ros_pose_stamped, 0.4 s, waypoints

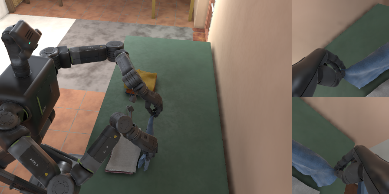R 570 -152 961, 0 0 -100, 100 0 0, 0, tips 16 37 125, 22 51 126, 8 52 125, -13 47 122, -28 49 110. L 569 72 966, -1 0 -100, -100 0 1, 0, tips 17 -45 121, 23 -60 126, 5 -54 124, -12 -50 121, -28 -53 109. Base. Camera 621 -785 1878, -8 73 -68, 99 12 2
right_pose: {position: {x: 0.5699, y: -0.1520, z: 0.9611}, orientation: {x: -0.706, y: -0.708, z: 0.000, w: 0.000}}
right_gripper: {position: 0.0000}
right_thumb: {thumb_x: 0.0160, thumb_y: 0.0375, thumb_z: 0.1246}
right_index: {index_x: 0.0220, index_y: 0.0513, index_z: 0.1260}
right_middle: {middle_x: 0.0076, middle_y: 0.0515, middle_z: 0.1254}
right_ring: {ring_x: -0.0126, ring_y: 0.0472, ring_z: 0.1219}
right_little: {little_x: -0.0280, little_y: 0.0487, little_z: 0.1096}
left_pose: {position: {x: 0.5695, y: 0.0720, z: 0.9662}, orientation: {x: 0.708, y: -0.706, z: -0.004, w: 0.000}}
left_gripper: {position: 0.0000}
left_thumb: {thumb_x: 0.0175, thumb_y: -0.0453, thumb_z: 0.1211}
left_index: {index_x: 0.0229, index_y: -0.0595, index_z: 0.1258}
left_middle: {middle_x: 0.0053, middle_y: -0.0538, middle_z: 0.1243}
left_ring: {ring_x: -0.0123, ring_y: -0.0503, ring_z: 0.1214}
left_little: {little_x: -0.0280, little_y: -0.0526, little_z: 0.1091}
base: {forward: 0.0000, left: 0.0000, turn_left: 0.000}

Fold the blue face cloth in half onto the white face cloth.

right_pose: {position: {x: 0.5714, y: -0.1478, z: 0.9611}, orientation: {x: -0.706, y: -0.708, z: 0.002, w: -0.001}}
right_thumb: {thumb_x: 0.0220, thumb_y: 0.0832, thumb_z: 0.0961}
right_index: {index_x: 0.0177, index_y: 0.0241, index_z: 0.1108}
right_middle: {middle_x: 0.0047, middle_y: 0.0384, middle_z: 0.1173}
right_ring: {ring_x: -0.0126, ring_y: 0.0471, ring_z: 0.1220}
right_little: {little_x: -0.0275, little_y: 0.0495, little_z: 0.1095}
left_pose: {position: {x: 0.5710, y: 0.0762, z: 0.9662}, orientation: {x: 0.708, y: -0.706, z: -0.005, w: 0.004}}
left_thumb: {thumb_x: 0.0215, thumb_y: -0.0797, thumb_z: 0.0983}
left_index: {index_x: 0.0190, index_y: -0.0320, index_z: 0.1127}
left_middle: {middle_x: 0.0051, middle_y: -0.0429, middle_z: 0.1183}
left_ring: {ring_x: -0.0124, ring_y: -0.0502, ring_z: 0.1214}
left_little: {little_x: -0.0279, little_y: -0.0536, little_z: 0.1092}
base: {forward: -0.0029, left: -0.0069, turn_left: 0.000}
